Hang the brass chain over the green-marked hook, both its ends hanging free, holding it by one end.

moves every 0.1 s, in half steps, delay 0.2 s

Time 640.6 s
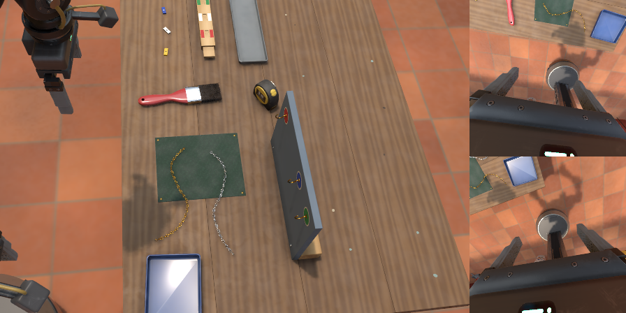C562 R442655274500600500504500400110e387578227 L445670371500600500504500400110e386597393

hold
B505500500
B518500500
B532500500
B538500500
B531500500
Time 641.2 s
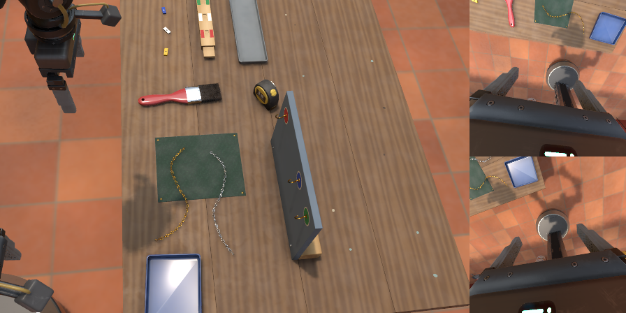C562 R445654274501600500504500400110e390578227 L448669371501600500504500400110e389597393

B517500500
hold
hold
hold
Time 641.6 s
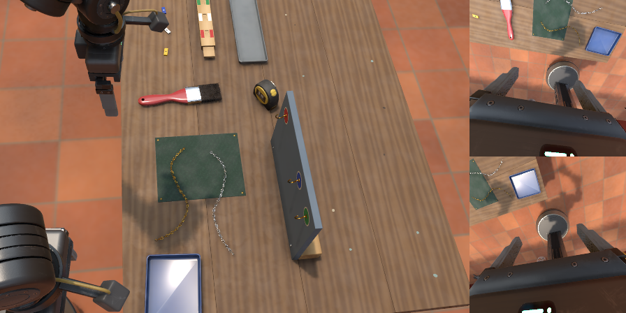C562 R461656275499600500504500400110e402578227 L464671372499600500504500400110e401597394

hold
hold
hold
hold
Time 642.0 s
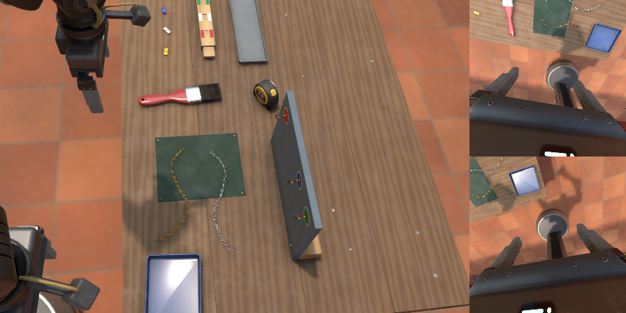C562 R457655275500600500505500400110e402577227 L459669372500600500504500400110e401597394

hold
hold
hold
L508514492
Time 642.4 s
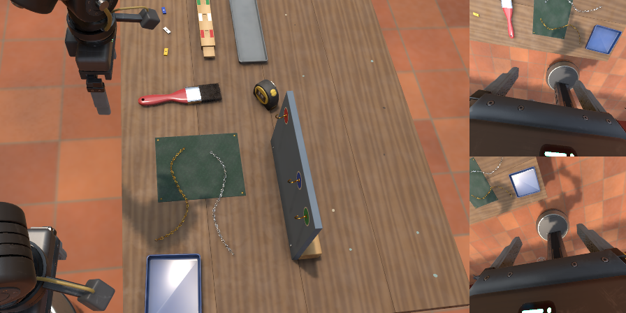C562 R457655275500600500505500400110e402578227 L459669372500600500504500400110e401597394

L514528481500500500493
L514548464500498500500
L513562452500496500480
L518574443500496500500
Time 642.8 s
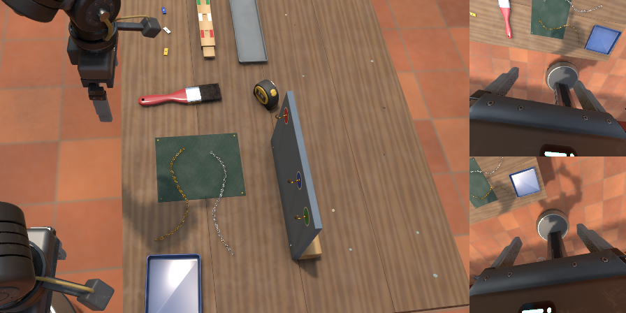C562 R458655275500600500504500400110e402578227 L461673369500600500505500400105e402598394

L520580441500494500483e554532484
L522584442e558544487
L520584441498494499480e561556488
L519584445498494499500
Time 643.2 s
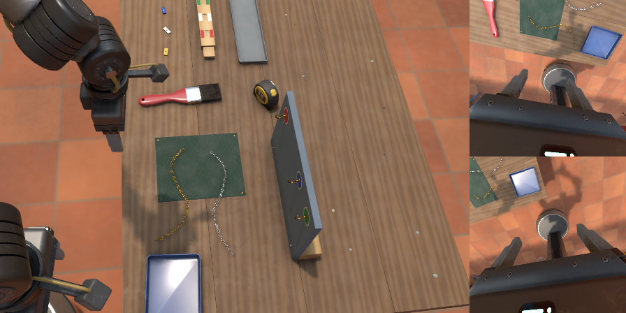C562 R457655275500600500504500400110e402577227 L465689357500600501508501400073e413604392

L519586447498494499484
L519586447501496498500
L516588448501494498494e557566474
L518588451
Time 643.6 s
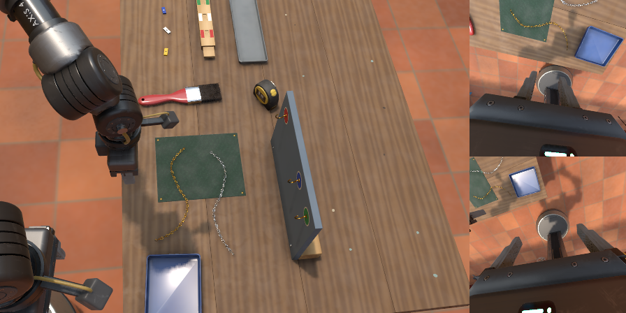C562 R457655275500600500504500400110e402578228 L469707346499600500512500401043e426615387

L516590455498494499500e551578474
L515590459498494499500e546584475
L513594460500494500500e542592476
L511596466501496498500e535592476
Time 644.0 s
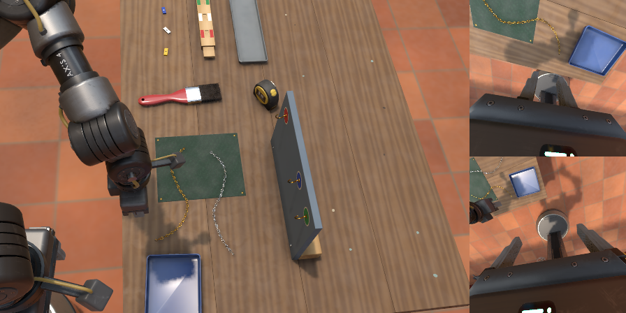C562 R458655275500600500504500400110e402577227 L473729335499600500517500401037e440634380

L510598470501496498500
L508588479
L504578486500498500500
L502556494
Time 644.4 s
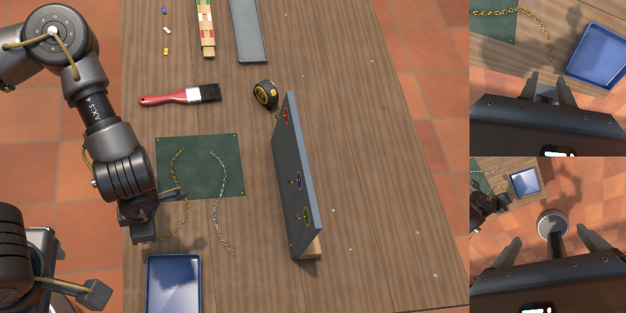C562 R458655275500600500504500400110e402577227 L475748328500600500520501402037e446652374

L501534498
L500514500
hold
hold
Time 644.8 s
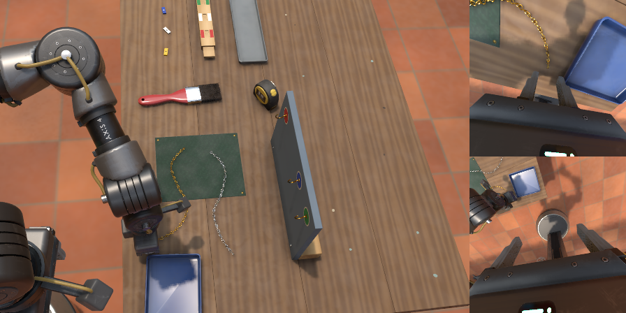C562 R458655275500600500504500400110e402577227 L476757327500600500520501402037e447658372

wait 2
L502500501500500500491
L506500502
L507502504
L509504505499500498500
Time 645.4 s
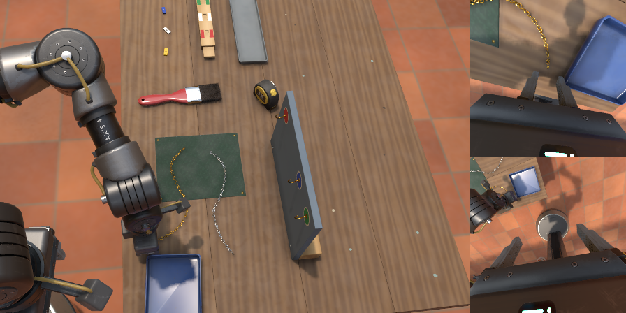C562 R458655275500600500504500400110e402577227 L476757327500600500520500402037e447658372

L511504505499500498490
L509504505
L507508504
L506510502
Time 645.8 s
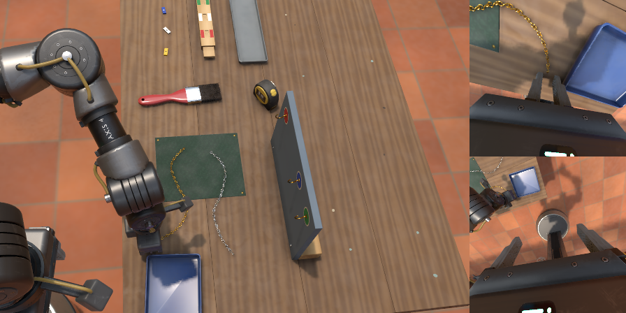C562 R458655275500600500504500400110e402577227 L478758328501600500520500402018e447659373

L506510502
L505510504
L505510504
L506510502
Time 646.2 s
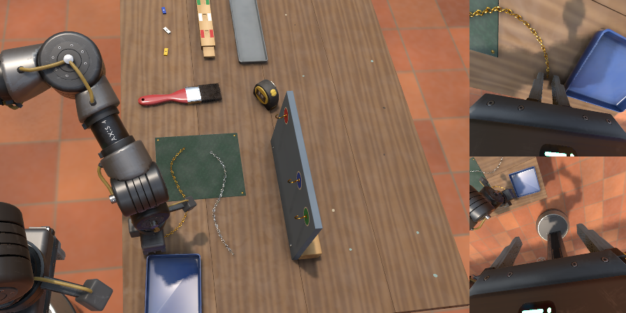C562 R458655275500600500504500400110e402577227 L479760329501600500520500402018e448660372

L500500500
hold
hold
hold
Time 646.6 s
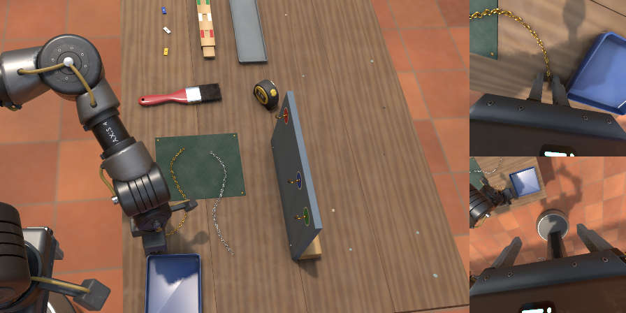C562 R457655275500600500505500400110e402577227 L479760329500600500520500402018e448661372

hold
hold
L501500498500500500482
hold
hold
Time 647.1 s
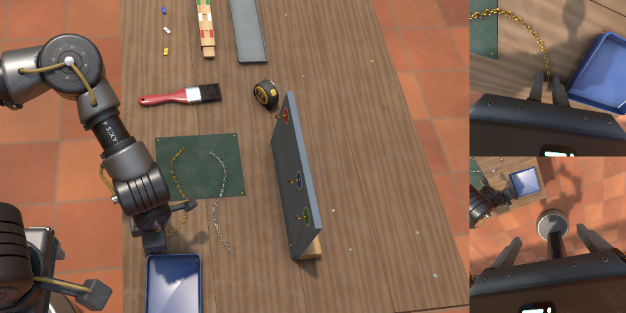C562 R457655275500600500504500400110e402577227 L480761329501600500520500402018e448661372

hold
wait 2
L500494500
L501486502
L500476506
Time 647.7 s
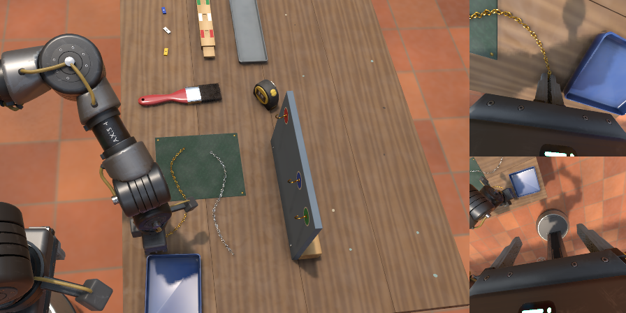C562 R458655275500600500504500400110e402577227 L480761329501600500520500402004e448661372

L499466510501502498500
L501454513503508490500
L502442515503514480500
L501430519505518474500
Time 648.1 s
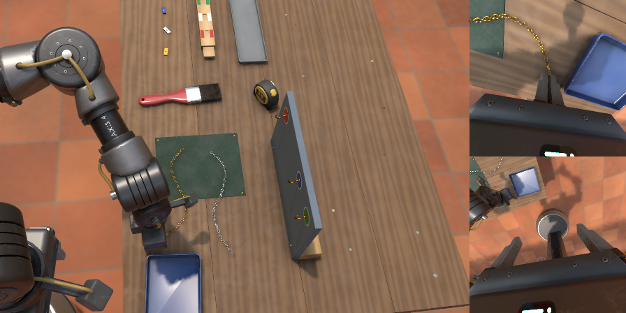C562 R458655275500600500504500400110e402577227 L480756330501600500520500402004e447658374

L502420521505520472500e473434538
L504406524508522471500
L503398526510520472500
L505392528512520470500
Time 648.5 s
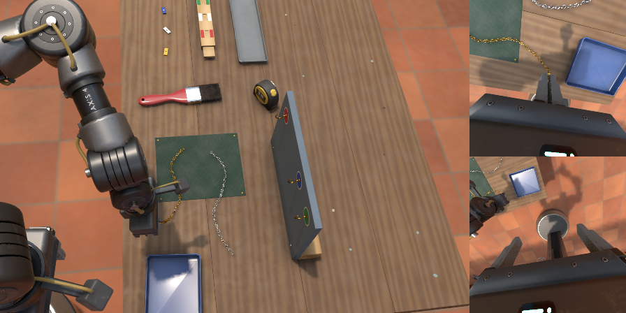C562 R458655275500600500504500400110e402577227 L480742334518598502507500400004e442647381

L505394528512520470500
L507392529514520471500e457436530
L505394528514518471500e454436525
L505402526516518471500e457444521
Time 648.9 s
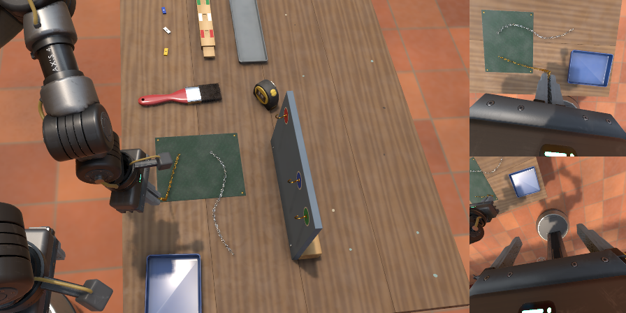C562 R458655275500600500504500400110e402577227 L481717341542590505492509401004e432630390

L504412524516518471500e460454518
L507422521518518472500e462452510
L505436518518516472500e466454503
L505450514516514473500e475466499
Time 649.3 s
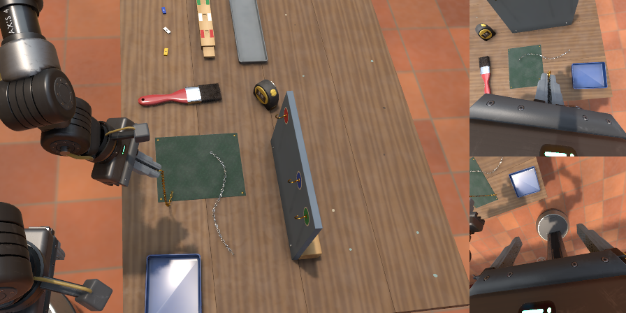C562 R457655275500600500504500400110e402577227 L482699345559580507483522404004e425621394

L504458509515512477500
L502472507510506486500
L503484505
L501492502501500498500
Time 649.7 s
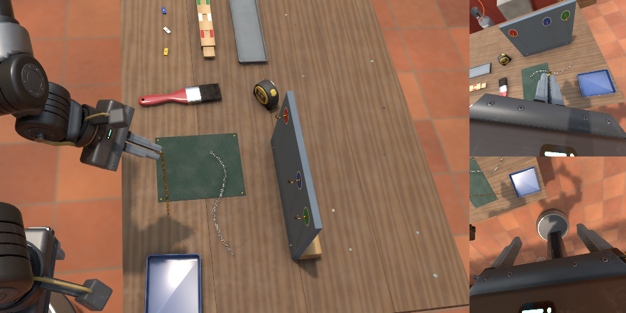C562 R457655275500600500504500400110e402577227 L483687349574567509478536409004e419614395

hold
hold
hold
hold
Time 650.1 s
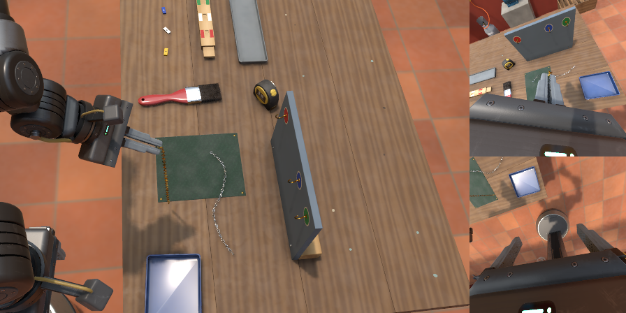C562 R458655275500600500504500400110e402577227 L483685349576565510478539410004e419613395

hold
hold
hold
hold
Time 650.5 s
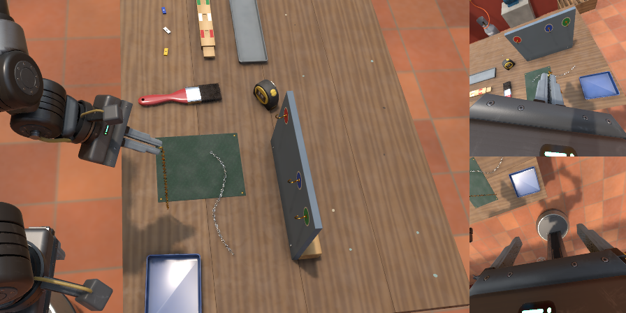C562 R458655275500600500504500400110e402577227 L483685349576565510479539410004e419613395

hold
hold
hold
hold
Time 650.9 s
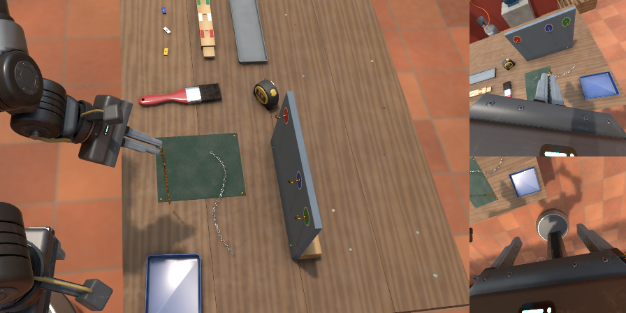C562 R457655275500600500504500400110e402577227 L483685349576565510479539410004e419613395

hold
hold
hold
hold
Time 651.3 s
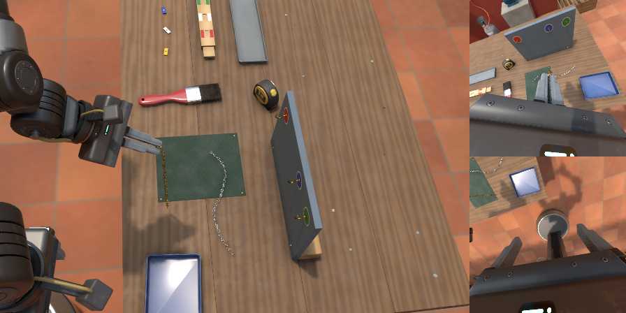C562 R458655275500600500504500400110e402577227 L483685349576565510479539410004e419613395

hold
L505500497504504499500
L510500494508506500500
L520500489514512502500
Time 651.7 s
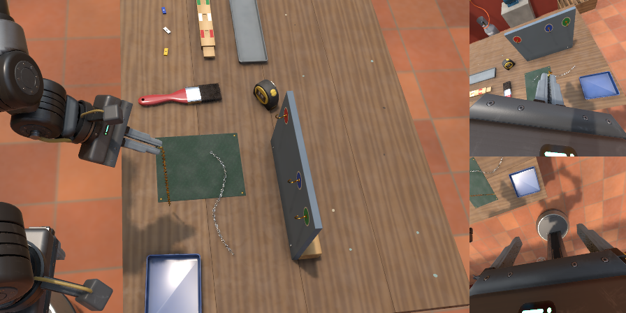C562 R458655275500600500504500400110e402577227 L483685349576565510479539410004e419613395

L529500483518516503500
L543500479522518502500
L553500473524520502500
L564500463524522502500
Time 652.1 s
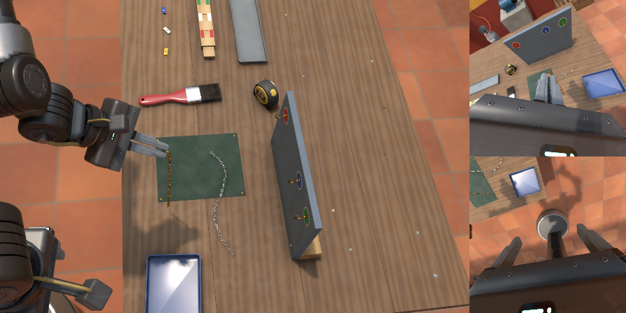C562 R457655275500600500504500400110e402577227 L488685347576565510470548418004e422614392

L574498458522522502500e535510456
L585498453524520502500e539506442
L593496449524520502500e543510435
L599498448524522502500e543516433
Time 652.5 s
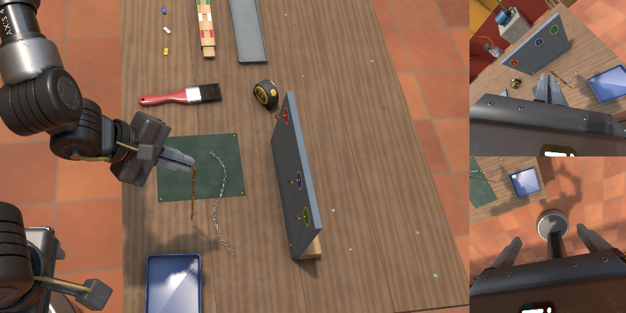C562 R457655275500600500504500400110e402577227 L500685340576565509458559431004e428616386

L604496454525522501500e539518432
L604498462523520500500e535520431
L604496468522520502500
L595496478524520502500
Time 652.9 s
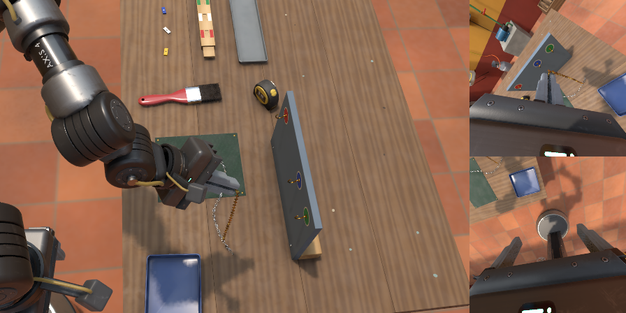C562 R458655275500600500504500400110e402577227 L521685330576565510448569449004e436619371

L588496482525522501500
L577494490525522501500
L568494496522520502500
L553496502520516501500e517532461
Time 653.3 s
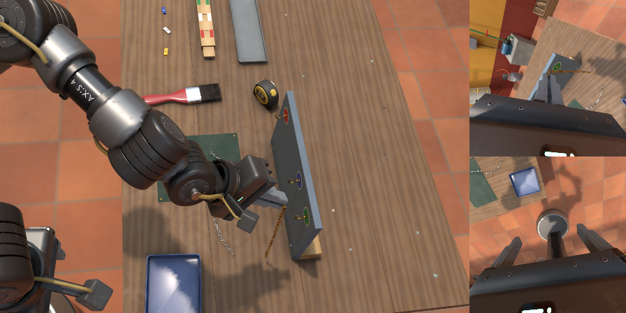C562 R458655275500600500504500400110e402577227 L541685325576565510440574470004e443624357

L542498505516514500500e516534473
L529500506510508501500e510526478
L518500503504504499500e508518486
L508498500
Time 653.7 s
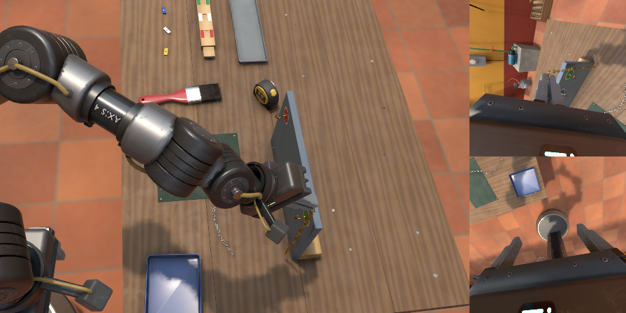C562 R458655275500600500504500400110e402577227 L553684325576565509436576490004e447631348

L502498501
hold
hold
hold
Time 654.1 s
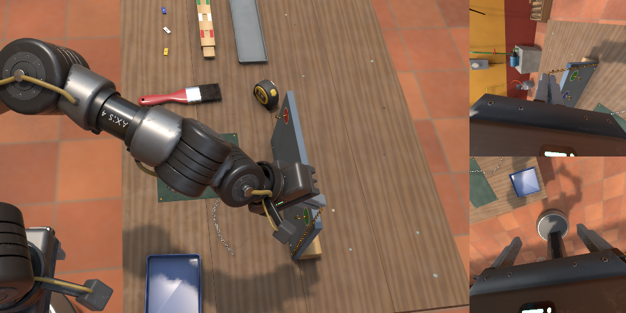C562 R458655275500600500504500400110e402577227 L556684325576564509436577492004e448633346

hold
hold
hold
hold
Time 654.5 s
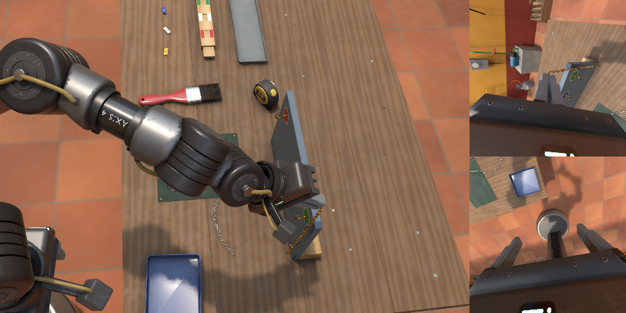C562 R458655275500600500504500400110e402577227 L556684325576564509436577492004e448633346

hold
hold
hold
hold
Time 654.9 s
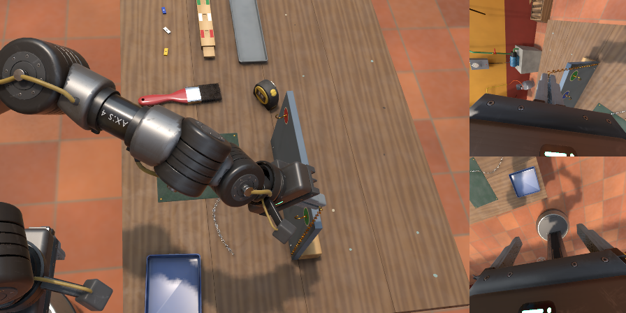C562 R458655275500600500504500400110e402577227 L556684325576564509436577492004e448633346

hold
hold
hold
hold
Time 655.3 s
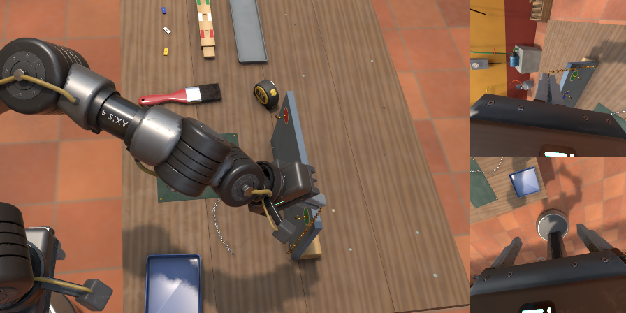C562 R458655275500600500504500400110e402577227 L556684325576564509436577492004e448633346

hold
hold
hold
hold
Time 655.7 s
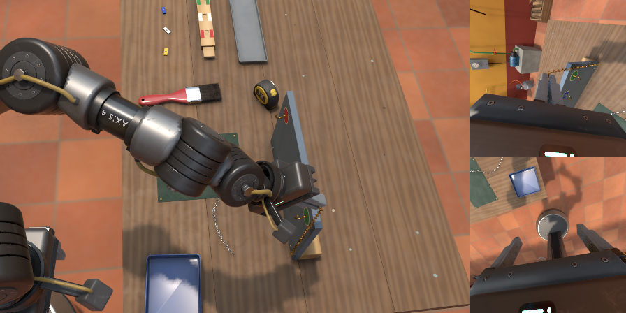C562 R458655275500600500504500400110e402577227 L556684325576564509436577492004e448633346

hold
hold
hold
hold
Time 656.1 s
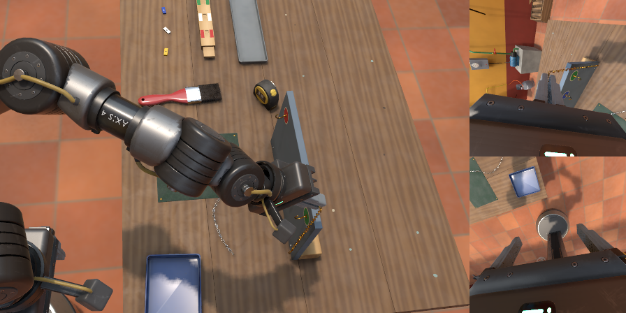C562 R458655275500600500504500400110e402577227 L556684325576564509436577492004e448633346

hold
hold
hold
hold
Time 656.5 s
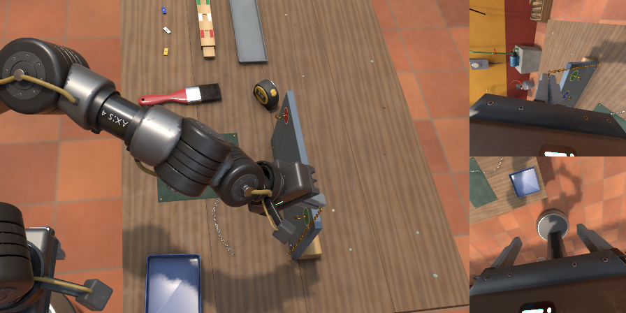C562 R458655275500600500504500400110e402577227 L556684325576564509436577492004e448633346

L498498506
L498498514
L499496527
L499496541
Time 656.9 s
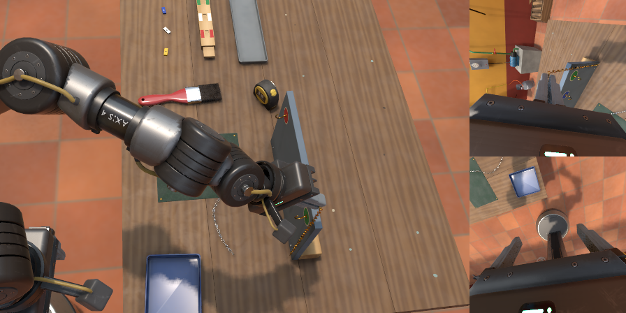C562 R458655275500600500504500400110e402577227 L556684325576564509436577492004e448633346

L495500557
L492508568
L486518575
L480526580
